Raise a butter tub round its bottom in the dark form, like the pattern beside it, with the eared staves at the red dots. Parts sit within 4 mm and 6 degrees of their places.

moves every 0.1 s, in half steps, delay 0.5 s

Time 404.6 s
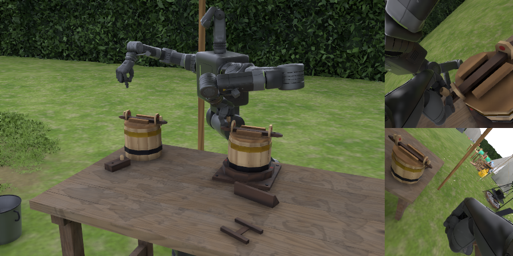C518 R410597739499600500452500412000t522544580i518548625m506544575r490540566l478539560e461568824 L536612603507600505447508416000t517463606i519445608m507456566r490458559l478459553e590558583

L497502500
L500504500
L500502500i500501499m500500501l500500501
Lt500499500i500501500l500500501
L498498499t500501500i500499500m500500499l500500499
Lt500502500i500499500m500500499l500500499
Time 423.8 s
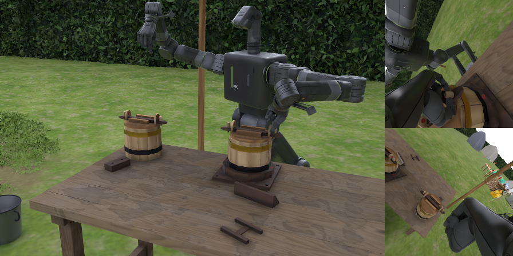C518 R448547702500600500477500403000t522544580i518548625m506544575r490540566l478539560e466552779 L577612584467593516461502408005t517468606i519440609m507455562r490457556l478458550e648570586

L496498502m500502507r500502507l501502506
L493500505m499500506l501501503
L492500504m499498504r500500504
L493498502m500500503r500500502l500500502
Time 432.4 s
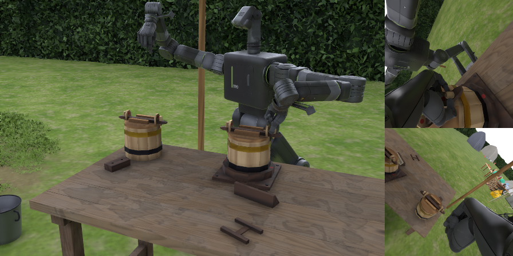C518 R448547702500600500477500403000t522544580i518548625m506544575r490540566l478539560e466552779 L577612584467593516461503408006t518469607i519441608m506456574r490460566l479461560e648570585

Lm500500497r500500497l501499498
L503500500m500500497l501500498
L506500499m500500497r500500497l500500498
L507498501m500500497r500500497l500500498
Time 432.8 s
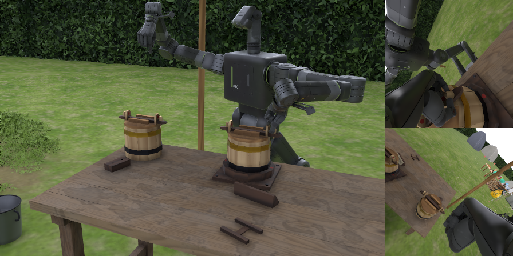C518 R448547702500600500477500403000t522544580i518548625m506544575r490540566l478539560e466552779 L577612584467593516461503408003t518467606i518441607m506456572r490460564l478461558e648570585

L508498499
L508498499m500500497r500499498l500499498
L507498498
hold
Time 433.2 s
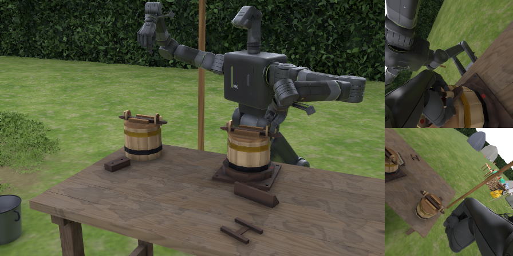C518 R448547702500600500477500403000t522544580i518548625m506544575r490540566l478539560e466552779 L577612584467593516461503408003t518467606i518441608m506456569r490460561l479460555e648570586

Lm500499498r499499498l500499498
hold
hold
L503500500r500498499
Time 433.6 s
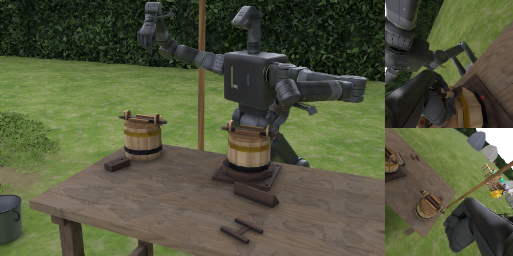C518 R448547702500600500477500403000t522544580i518548625m506544575r490540566l478539560e466552779 L579612584467593517461503408003t517467606i518441608m506456565r491459558l479460553e649570586

hold
hold
L500498500
L497498500
L493498502
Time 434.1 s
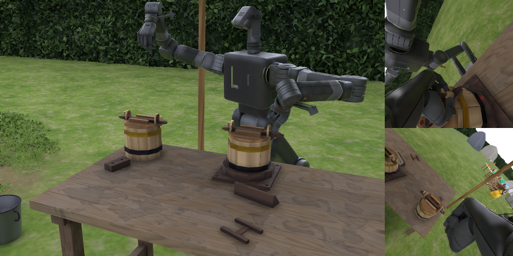C518 R448547702500600500477500403000t522544580i518548625m506544575r490540566l478539560e466552779 L579612583467593517461503408003t517467606i518441608m506455563r490458556l478458551e649570586

L492498504
L491500505
hold
hold
hold
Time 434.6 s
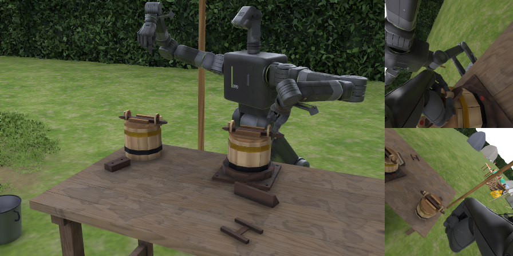C518 R448547702500600500477500403000t522544580i518548625m506544575r490540566l478539560e466552779 L579612583468593517461503408003t517467606i518441608m506455563r490457555l478458551e649570586

L499498502
L496498502
hold
L496498502
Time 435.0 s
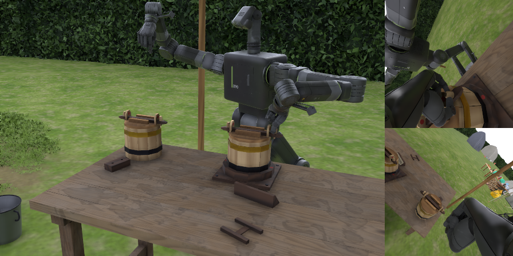C518 R448547702500600500477500403000t522544580i518548625m506544575r490540566l478539560e466552779 L578612584468593516461503408003t517467606i518441608m506455563r490457555l478458551e648570586

hold
hold
hold
Lt500498499i501504498
Lt500500501i500501500
